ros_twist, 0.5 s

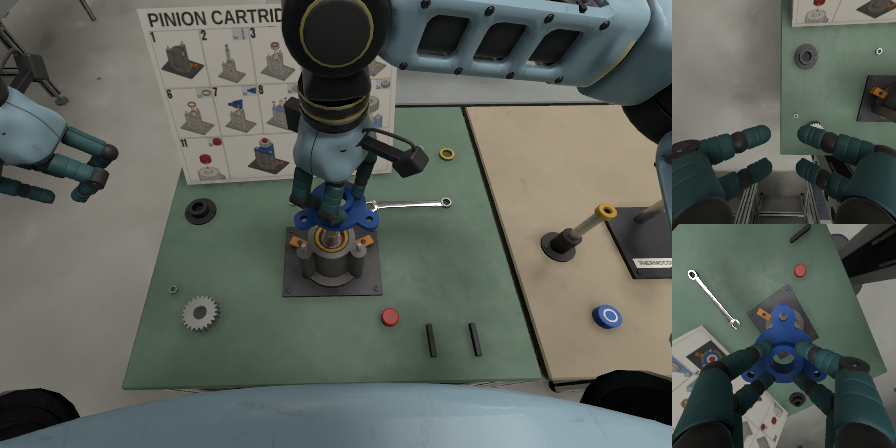R 348 -6 211, 0 -1 -100, -84 54 -1, 22, tips 19 -19 130, 19 19 130, -19 17 130, -19 -17 130. L 361 309 216, -1 0 -100, 0 -100 0, 22, tips 19 19 109, 19 -19 109, -19 -19 109, -19 19 109. Base. Camera 120 1 544, 49 -2 -87, -3 -100 0

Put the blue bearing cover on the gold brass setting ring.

right_twist: {linear: {x: 0.002, y: 0.004, z: -0.028}, angular: {x: 0.00, y: -0.01, z: 0.03}}
right_gripper: {position: 0.007}
right_thumb: {thumb_x: 0.000, thumb_y: 0.000, thumb_z: 0.000}
right_index: {index_x: 0.000, index_y: 0.000, index_z: 0.000}
right_middle: {middle_x: 0.000, middle_y: 0.000, middle_z: 0.000}
right_ring: {ring_x: 0.000, ring_y: 0.000, ring_z: 0.000}
left_twist: {linear: {x: 0.000, y: 0.000, z: 0.000}, angular: {x: 0.00, y: 0.00, z: 0.00}}
left_gripper: {position: 0.022}
left_thumb: {thumb_x: 0.000, thumb_y: 0.000, thumb_z: 0.000}
left_index: {index_x: 0.000, index_y: 0.000, index_z: 0.000}
left_middle: {middle_x: 0.000, middle_y: 0.000, middle_z: 0.000}
left_ring: {ring_x: 0.000, ring_y: 0.000, ring_z: 0.000}
cmd_vel: {linear: {x: 0.000, y: 0.000}, angular: {z: 0.000}}
